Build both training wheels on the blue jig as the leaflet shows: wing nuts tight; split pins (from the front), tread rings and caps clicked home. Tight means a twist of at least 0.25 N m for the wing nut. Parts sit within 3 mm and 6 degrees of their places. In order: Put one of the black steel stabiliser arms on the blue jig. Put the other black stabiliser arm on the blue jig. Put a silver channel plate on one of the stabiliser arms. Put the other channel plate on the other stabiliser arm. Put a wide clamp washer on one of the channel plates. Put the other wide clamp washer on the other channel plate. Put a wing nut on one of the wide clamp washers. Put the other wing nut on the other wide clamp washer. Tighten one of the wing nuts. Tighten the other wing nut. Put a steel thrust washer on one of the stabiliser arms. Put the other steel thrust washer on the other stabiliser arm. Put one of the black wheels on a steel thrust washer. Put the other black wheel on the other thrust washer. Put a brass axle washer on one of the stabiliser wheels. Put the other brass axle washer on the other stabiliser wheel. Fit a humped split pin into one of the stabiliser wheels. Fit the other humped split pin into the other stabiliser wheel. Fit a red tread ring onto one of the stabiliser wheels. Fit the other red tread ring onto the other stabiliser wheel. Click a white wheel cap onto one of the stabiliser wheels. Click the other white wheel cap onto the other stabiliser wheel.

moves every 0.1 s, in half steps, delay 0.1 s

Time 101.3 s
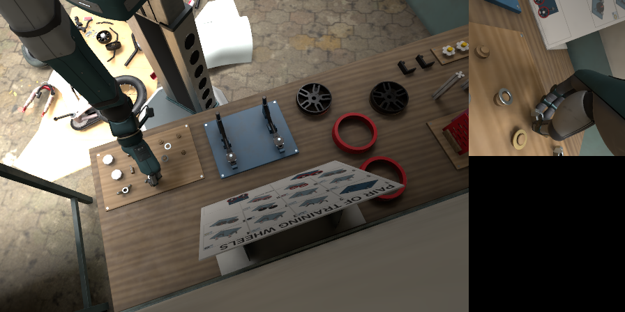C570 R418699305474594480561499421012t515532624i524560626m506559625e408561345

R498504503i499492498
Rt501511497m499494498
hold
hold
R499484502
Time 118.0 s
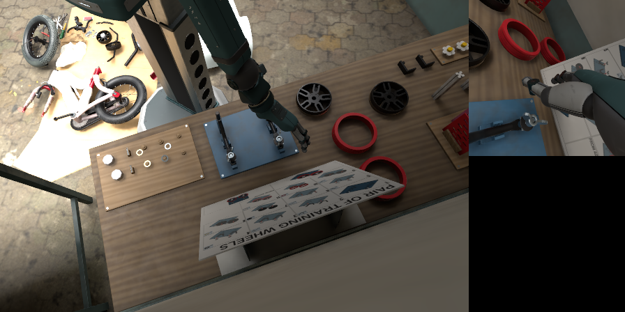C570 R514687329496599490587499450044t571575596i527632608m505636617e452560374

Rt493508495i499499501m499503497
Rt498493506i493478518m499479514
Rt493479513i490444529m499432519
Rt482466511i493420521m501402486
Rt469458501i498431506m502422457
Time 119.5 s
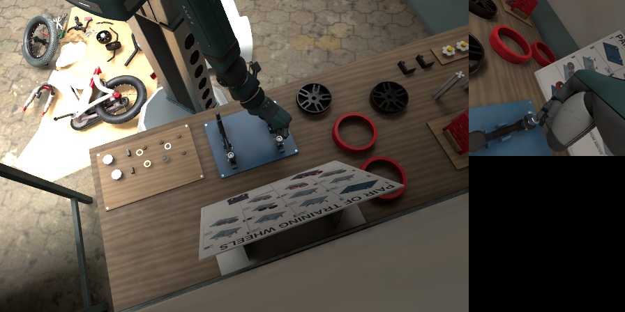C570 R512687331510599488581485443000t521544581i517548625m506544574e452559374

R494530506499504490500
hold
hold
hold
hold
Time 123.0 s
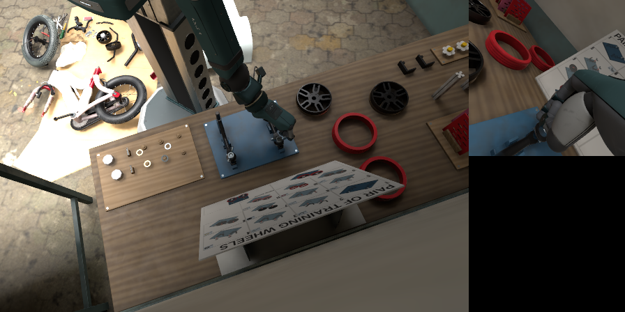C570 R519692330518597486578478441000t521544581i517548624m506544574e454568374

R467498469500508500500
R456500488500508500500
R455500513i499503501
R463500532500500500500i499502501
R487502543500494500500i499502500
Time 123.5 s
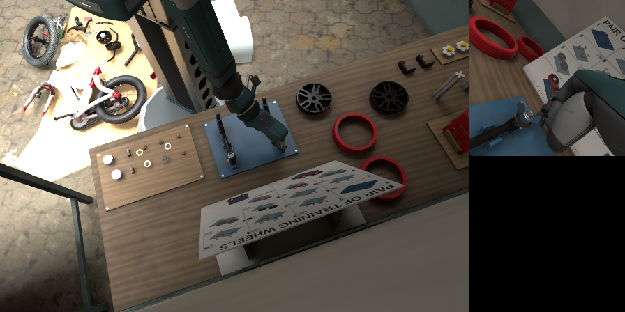C570 R511692325517597486574478437000t521544581i517548625m506544574e451566371

R511502545500492500500i500498499
R534500533500492500500i501495498
R554502519500492500500i500497499
R551502492i499503501
R538500471500500500500i499504502
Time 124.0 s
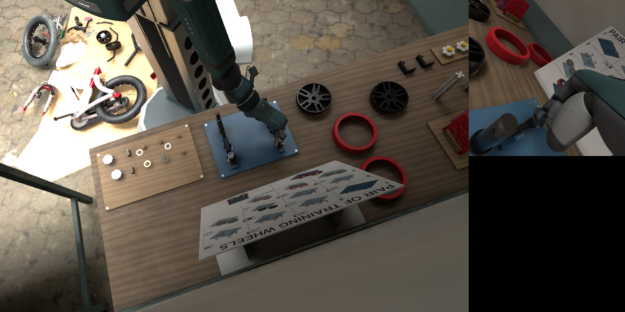C570 R514692333518597487577478441000t521544581i518545623m506544574e454566374

R512500456500504500500
R488498456500508500500i500502501
R465498468500508500500i500501500
R452500486500506500500
R456500512
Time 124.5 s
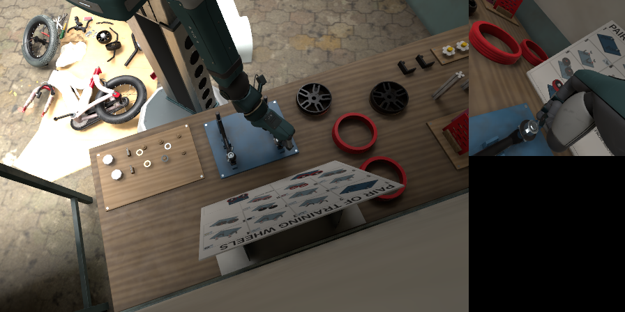C570 R515693324517598486575478438000t521544581i517548625m506544574e452568371

R466500531
R488502544500496500500i500496499
R511502545500492500500i501494498
R532500532500492500500i501495498
R550500522500492500500i500497499
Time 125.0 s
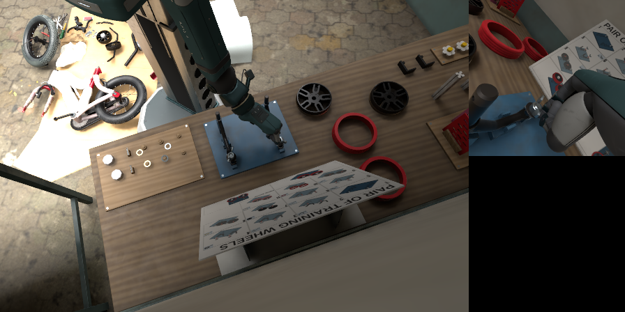C570 R509693330518597486575478438000t521544581i517550625m506544574e452565372

R537500507i499502501
R519500504i499503501
R507500500
Ri499506502
R504500498
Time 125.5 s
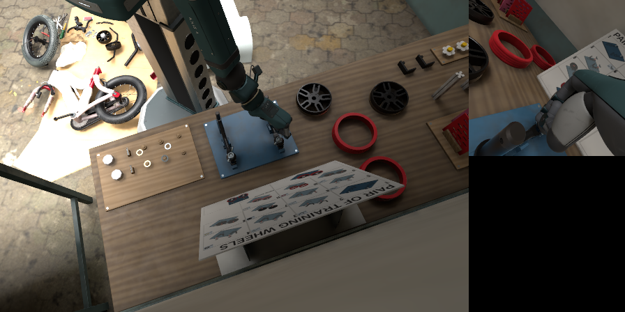C570 R516693333518597487578478441000t521544581i518542622m506544574e455567374

R509500492i498508503
R514500487
R517500482i499507502
R515500481
R512500484i498510504
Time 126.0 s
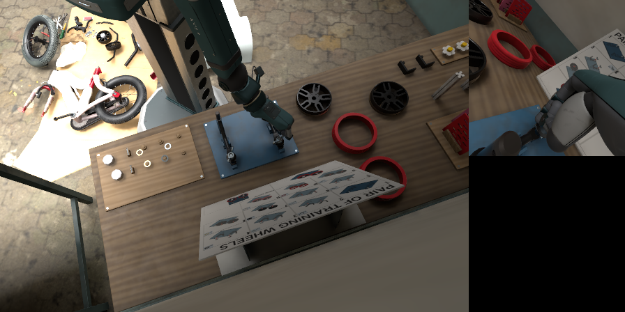C570 R517693332518598487578478441000t521544581i519539620m506544574e455567374

hold
hold
R495498501
R487494511
R490478510
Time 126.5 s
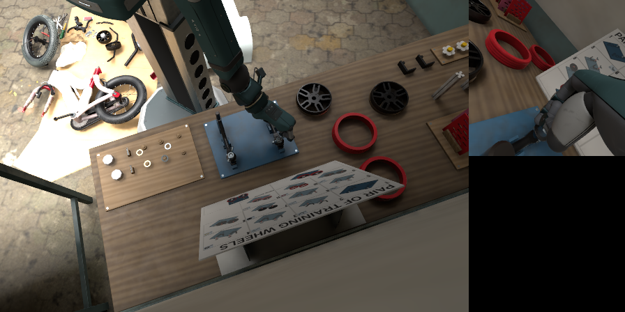C570 R517693332518597487578478441000t521544581i519538620m506544574e455568374

R496464502i499507503
R500470500i499506502
R501490503i500499500
Ri500498500
Ri500498500
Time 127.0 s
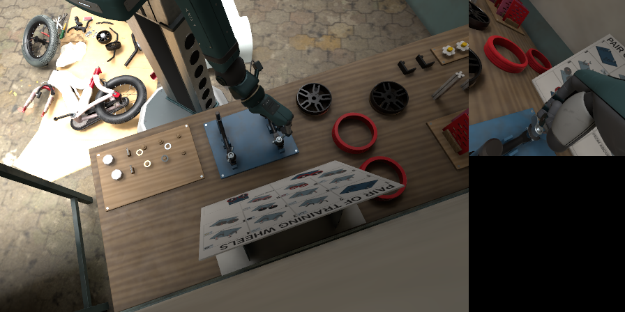C570 R516687333518597487578478441000t521544581i517551625m506544574e453562375

R495496497i500499500
R471484483500506500500
R444472465500510500500i500499500
R422478455500516500500
R412490449500518500500
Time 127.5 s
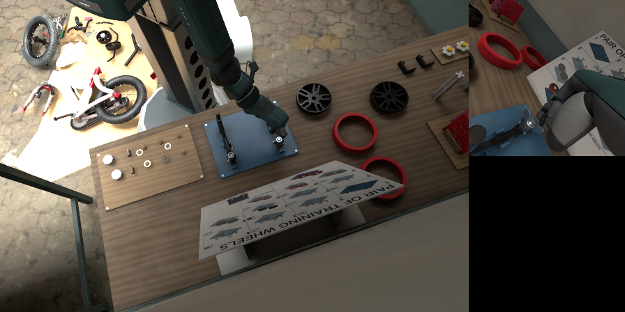C570 R510685329518597486575478438000t521544581i517548625m506544574e451558373

R409498445500520500500
R407502444500520500500
R409506445499520502500
R414512448499518502500
R445534468499512502500
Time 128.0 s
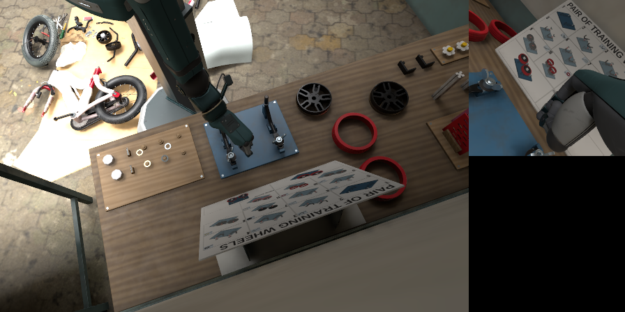C570 R487684316515597483564477426000t521544581i517548625m506544574e440555364

R477548484
R495536497
R498514499500500500500
hold
hold
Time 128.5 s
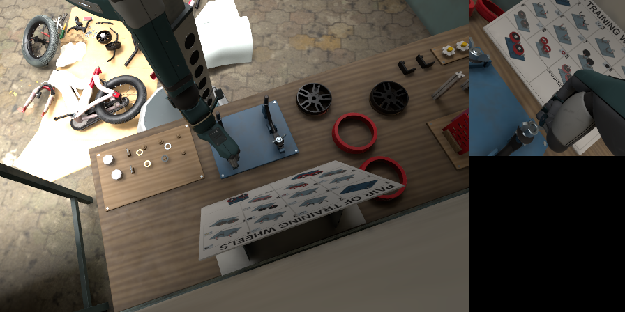C570 R480691312514597482560477423000t521544581i517548625m506544574e438561360

R478500501500504500500
R460500505500506500500
R460500518
R470500536500500500500
R495500545500496500500
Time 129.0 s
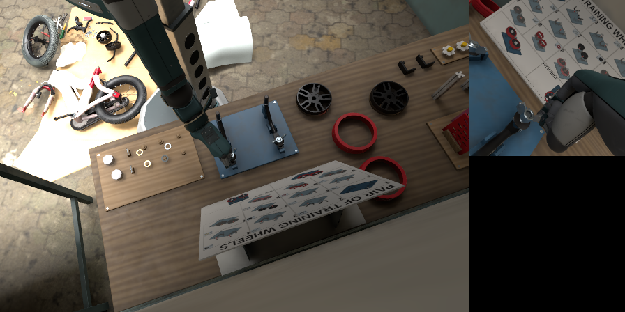C570 R475691314514597482558477422000t521544581i517550625m506544574e436560359

R517500542500492500500i500497499
R535500527500490500500
R554502510500490500500i501497499
R549502487i501497499
R534500464500500500500i500501500
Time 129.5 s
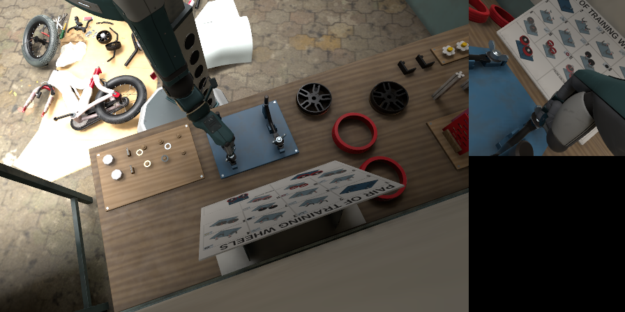C570 R479692321515597483562477425000t521544581i518546624m506544574e440560362

R507498456500504500500
R484500456500508500500i499505502
R463500472500510500500i499505502
R451500493500508500500i499504502
R457500519i499503501
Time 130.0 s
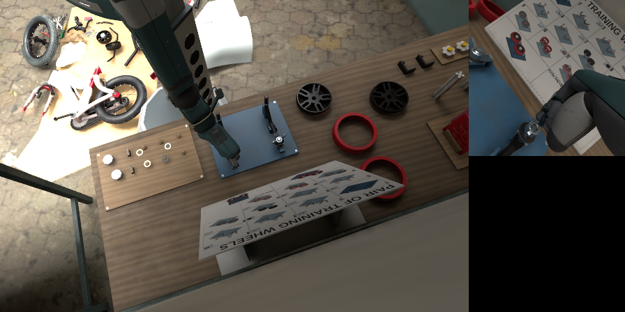C570 R479692312514597482559478423000t521544581i518546624m506544574e438562359

R469500538i499501500
R493502544500496500500i500497499
R517502542500492500500
R535502527500490500500
R548500509500492500500i500498499
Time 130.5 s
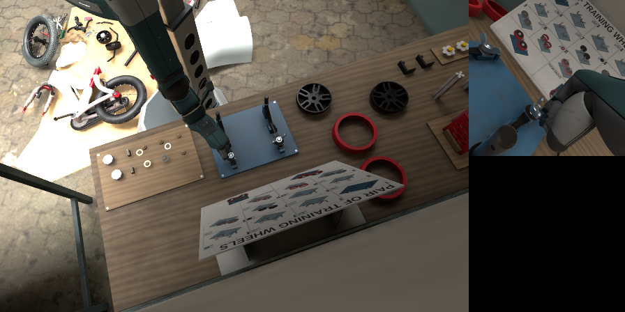C570 R474692320514597482560477423000t521544581i517549625m506544574e438560360

R546500485
R534500464i500501500
R509500457500504500500i499505502
R485500457500508500500
R465500473500510500500
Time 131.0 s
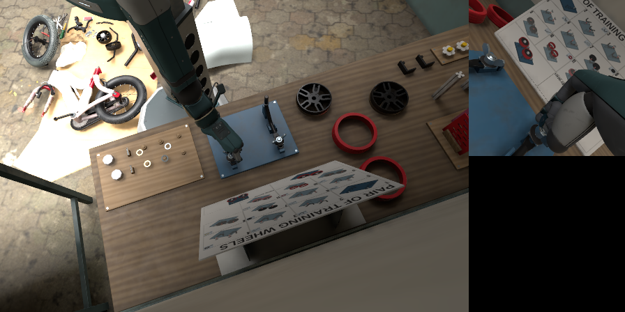C570 R482692316514597483562478425000t521543581i518544623m506544574e440562361

R451500493500508500500i499504501
R455500518
R468500535
R493500544500496500500i499502500
R517500542500492500500i500501500
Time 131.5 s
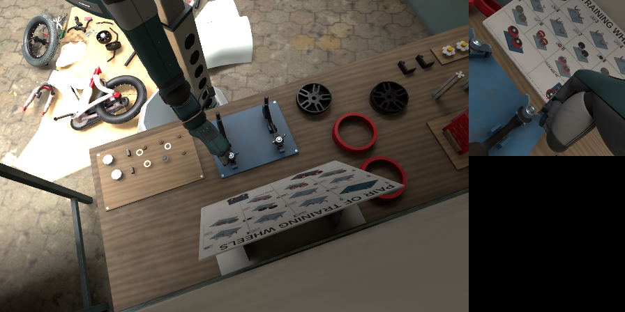C570 R473692316513597482558478422000t521544581i517549625m506544574e437561359

R537500528500490500500
R548500509500490500500i500501500
R546500485
R534500464500500500500i499503501
R510500455500504500500i499506502
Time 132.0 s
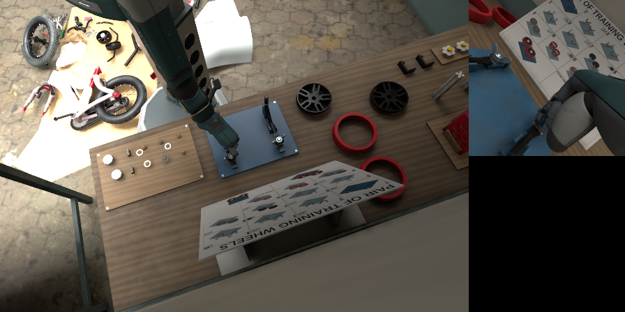C570 R481692320514598483563478425000t521544581i518544623m506544574e441561362

R484500456498508499500
R464500475498510499500i499505501
R451500493500508500500i499505501
R456500516
R470500536i499505501
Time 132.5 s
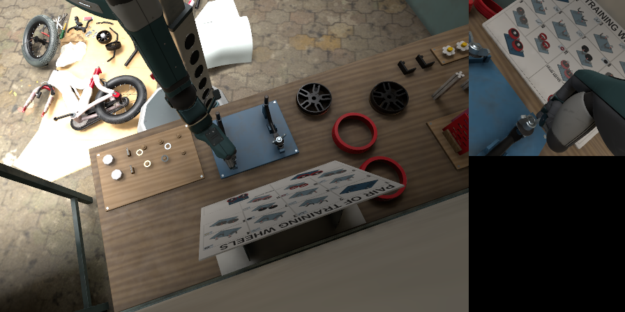C570 R477692312514597482558478422000t521544581i517548624m506544574e437562359

R494500547500496500500i499503501
R516500544500492500500i500501500
R535502527500490500500
R554502510500490500500i500501500
R550502485i499504501
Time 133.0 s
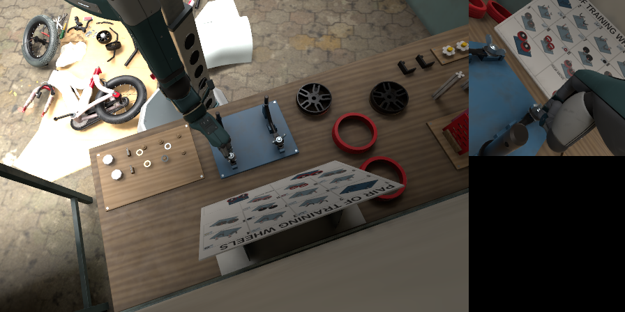C570 R476692321514597483561477424000t521544581i517550625m506544574e439561361

R533500463500500500500i499505502
R505500455500506500500
R483500458500508500500i499503501
R464498475498510499500i500499500
R457498491498508499500
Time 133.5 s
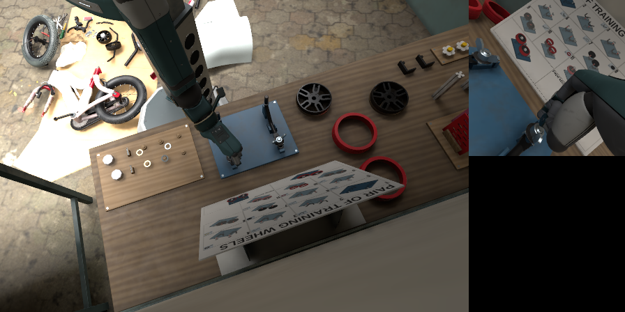C570 R481693314514598483561478424000t521544581i517551626m506544574e439563360

R469498501i500497499
R486500501500502500500i500496499
Ri501496499
Ri501496499
R496500502i501495498
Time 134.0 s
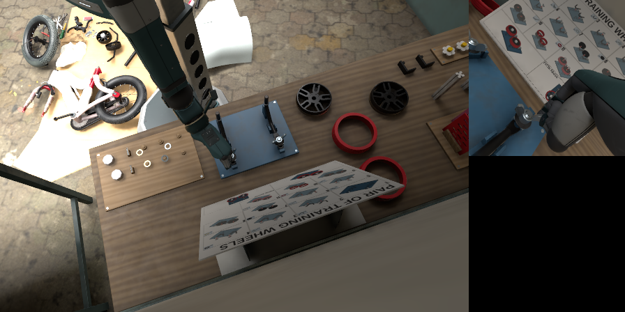C570 R476693312514597482558477422000t521544581i517550625m506544574e437562358

R492500507
R486500513i500495498
R486500517
R489500519i501493498
R491500516
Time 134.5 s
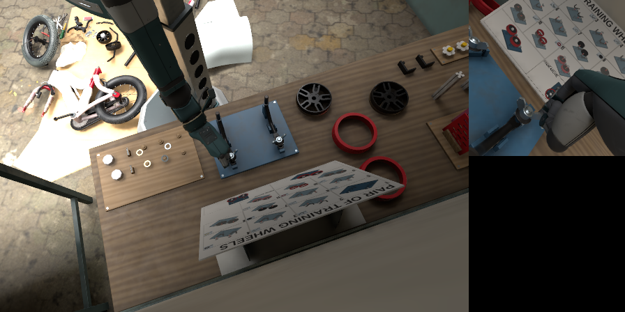C570 R474693314514597481557477421000t521544581i516552626m506544574e436562358

Ri502489496
R498502508i502487496
Ri502487496
R497500510i502486495
R496502514502498501500i502487496
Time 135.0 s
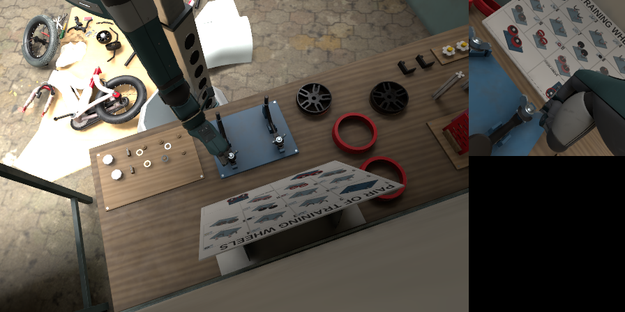C570 R473693315514597481557477421000t521544581i516554626m506544574e436561358

R495502520i502487495
Ri502487495
Ri502486495
R499502513
Ri503484494
R498500511i503482494
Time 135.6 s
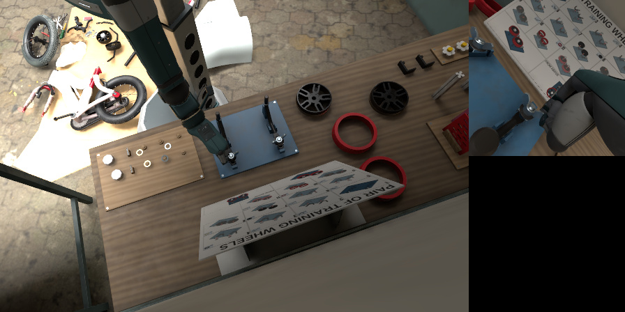C570 R473693316514597482558477422000t521544581i516556627m506544574e437561359

R501500498
R505496487i503481493
R503480490502500501500i504480492
R501464498500500500500i503483492
R498470503
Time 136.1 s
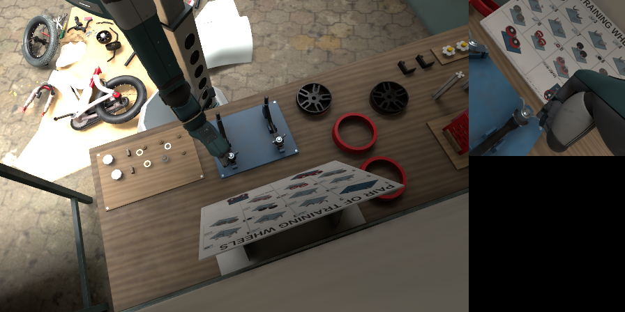C570 R474690313513597482557478421000t521544581i518545623m506544574e436560359

R498486503i501495498
Ri499504502
Ri499507503
Ri499506503
Rt500501507i499513505
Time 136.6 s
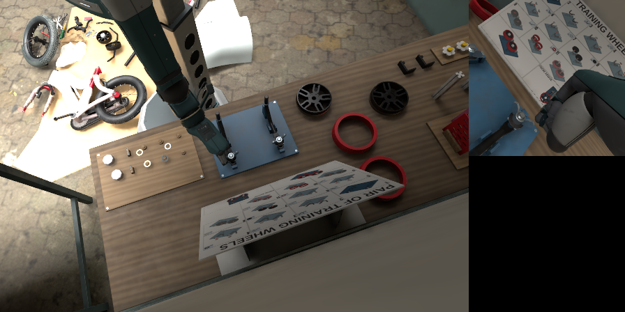C570 R474687314513597482558478421000t521544581i518542622m506544574e435557360

Rt498492528i498530506
Rt495468542i497547503
Rt495451533i498548497
Rt496453514i499532495
Rt499473501i500515496
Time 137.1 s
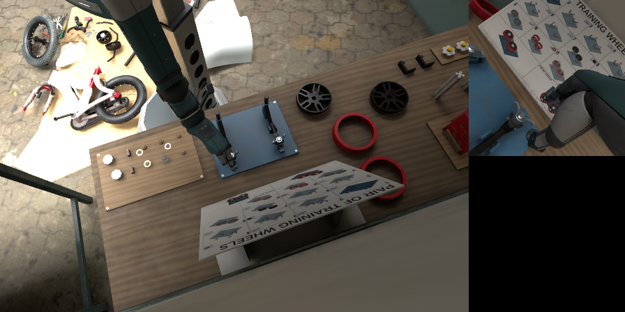C570 R474687314513597482558478421048t516507625i515595627m506544574e435557360

R502500501t499488498
hold
R495500501500502500500t500507501i500494502
R461500503506508501500t500512501i500489501
R428500505510514503500t500513500i500488501
